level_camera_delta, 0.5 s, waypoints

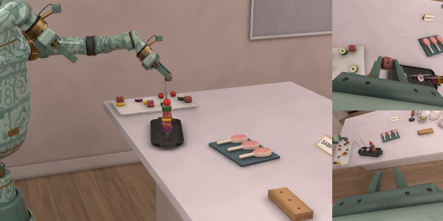R -293 343 1559, 66 70 27, 38 -1 -92, 34. L 3 542 2097, 71 70 -1, -2 0 -100, 31. Base. Camera 734, 0 32 95, 100 1 0

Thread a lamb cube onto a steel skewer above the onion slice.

R500500500 L454441353500496500499 B500500500
